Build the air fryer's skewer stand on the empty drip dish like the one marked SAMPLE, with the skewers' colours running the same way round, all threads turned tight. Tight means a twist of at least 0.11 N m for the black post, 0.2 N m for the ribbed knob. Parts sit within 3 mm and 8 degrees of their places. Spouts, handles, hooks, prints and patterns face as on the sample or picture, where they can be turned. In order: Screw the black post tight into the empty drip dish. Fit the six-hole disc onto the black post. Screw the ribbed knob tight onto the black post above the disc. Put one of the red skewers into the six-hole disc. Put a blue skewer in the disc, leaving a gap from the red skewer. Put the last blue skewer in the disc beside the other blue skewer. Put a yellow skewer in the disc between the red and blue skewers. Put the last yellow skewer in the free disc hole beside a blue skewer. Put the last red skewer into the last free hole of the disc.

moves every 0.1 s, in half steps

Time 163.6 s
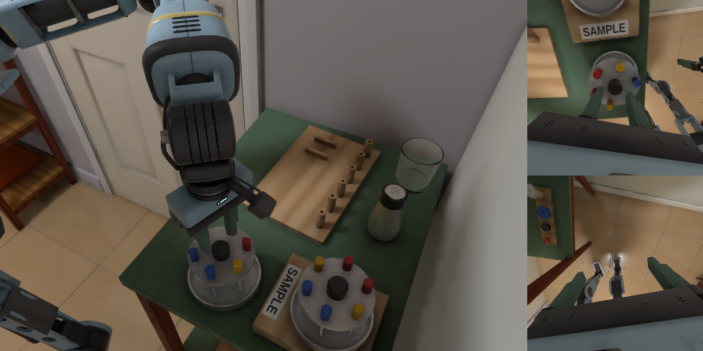C546 R452678269500600500491500400110e381649256 L484625337500600500427500432040e462551407

L502500501500500500500
hold
hold
L500508500
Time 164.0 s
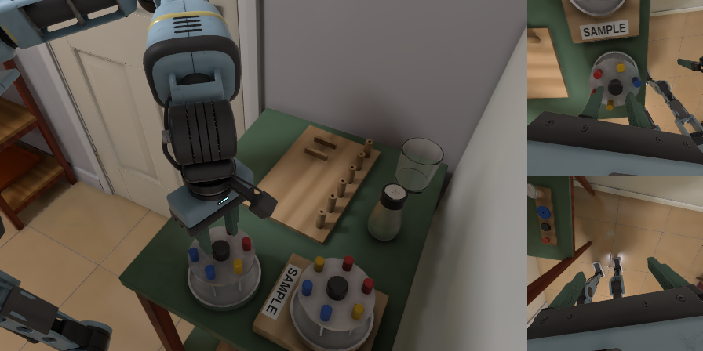C546 R452678269500600500491500400110e381649256 L484625337500600500427500432040e462551407

L500516500
L500526500
L501530498e503506493
L498526499e502506494
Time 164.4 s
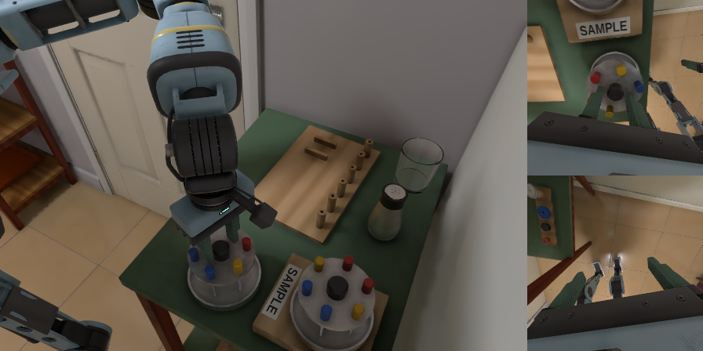C546 R452678269500600500491500400110e381649256 L484631337500600500427500432040e463553406

L501516498499502497500
hold
L500502500500500500500
hold
L500500500500500500461
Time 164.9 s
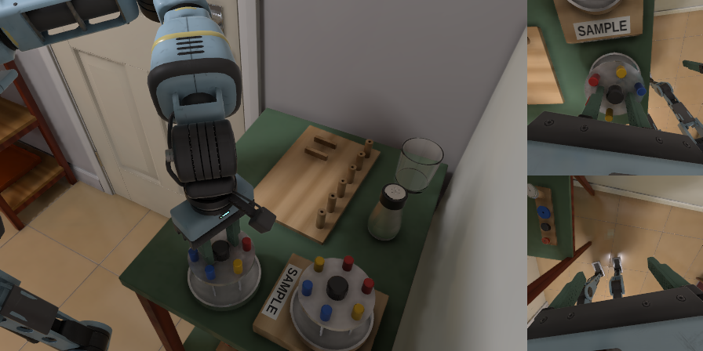C546 R452678269500600500491500400110e381649256 L484633337500600500427500432040e463554406

hold
hold
hold
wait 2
L500500500500506500500
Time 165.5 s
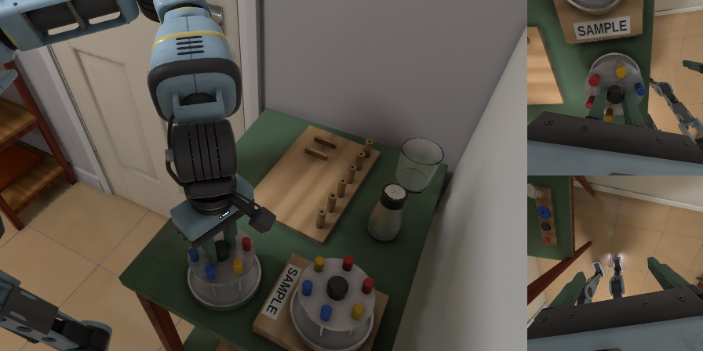C546 R452678269500600500491500400110e381649256 L484633337500600500427500432028e463554406

L500500500500516500500
L500500500500524500500
L500500500500526500500
L500500500500522500500
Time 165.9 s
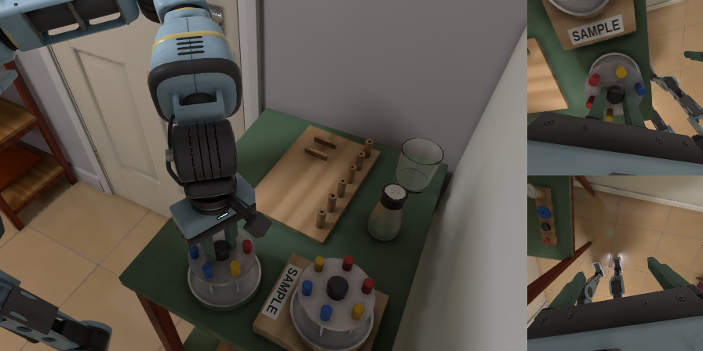C546 R452678269500600500491500400110e381649256 L484633337500600500418500443028e463555406

hold
hold
hold
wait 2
L498500499500500500511
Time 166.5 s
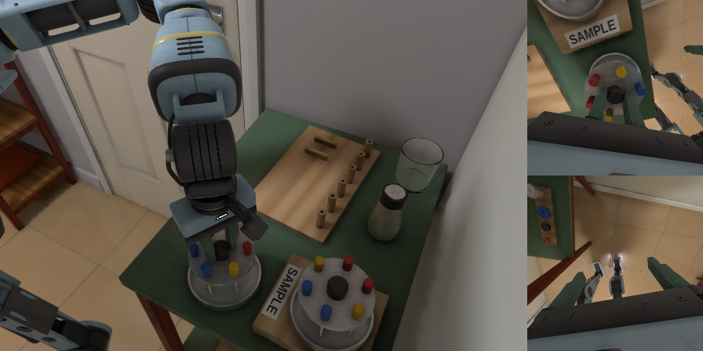C546 R452678269500600500491500400110e381649256 L484633337500600500415500447028e463555406

hold
hold
hold
L502494501
L502486501
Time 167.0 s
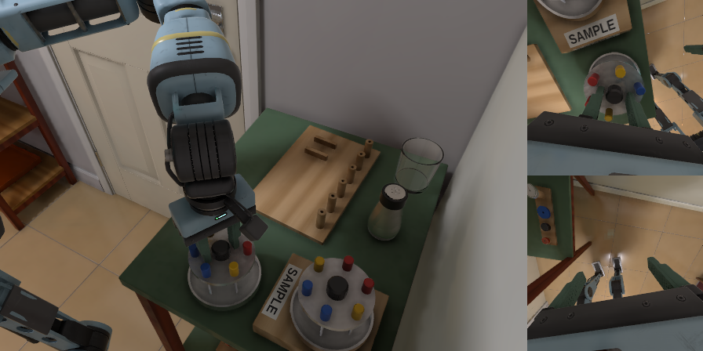C546 R452678269500600500491500400110e381649256 L484632337500600500415500447039e463555406

L500472500
L496454500
L484446497
L466452492e492466503
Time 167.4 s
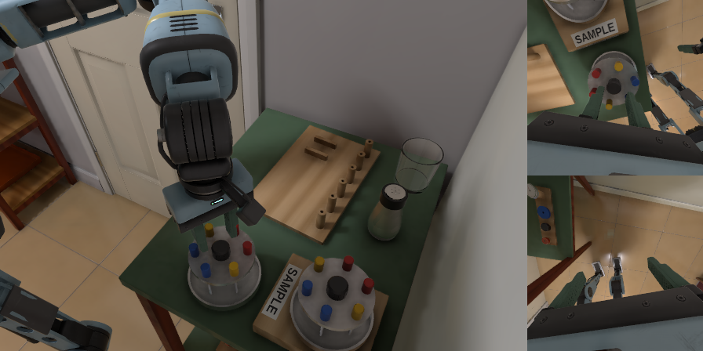C546 R452678269500600500491500400110e381649256 L482624337500600500415500447039e462550408

L445462487
L425472483
L421478482
L431482484
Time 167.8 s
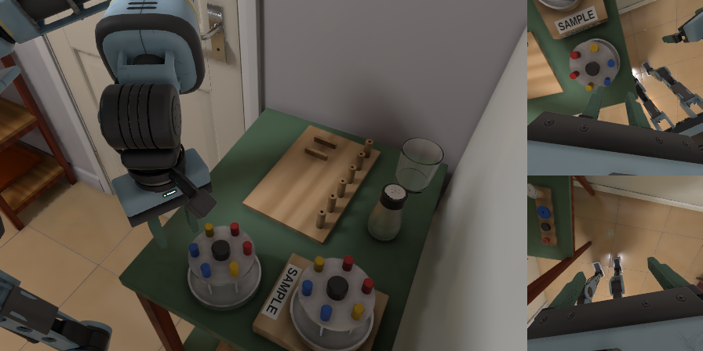C546 R452678269500600500491500400110e381649256 L468617333501600500415500447039e460545407

L448488489e498482488
L466492492
L482496497
hold
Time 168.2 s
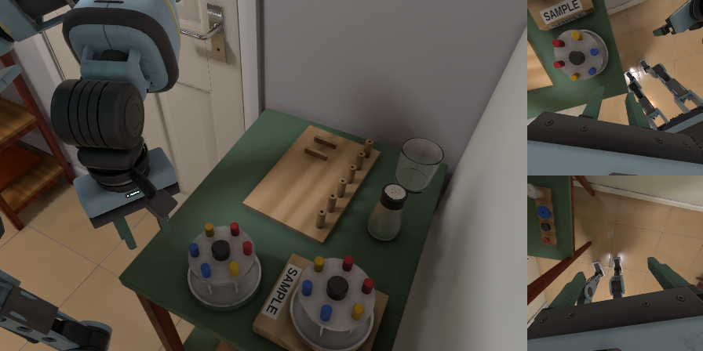C546 R452678269500600500491500400110e381649256 L460615331500600500415500447039e460542405

L500500500
hold
hold
hold
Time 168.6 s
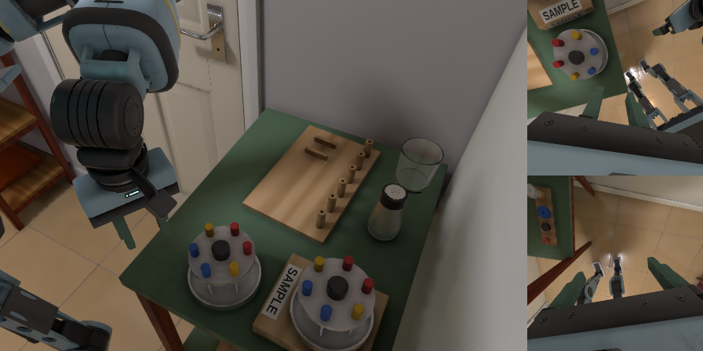C546 R452678269500600500491500400110e381649256 L460615331500600500415500447039e460542405

hold
hold
hold
hold
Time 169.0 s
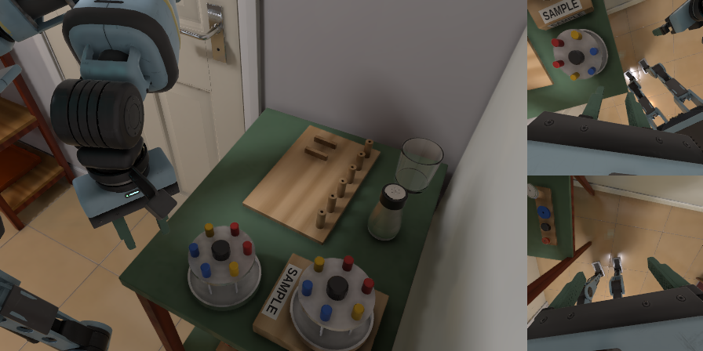C546 R452678269500600500491500400110e381649256 L460615331500600500415500447039e460542405

done
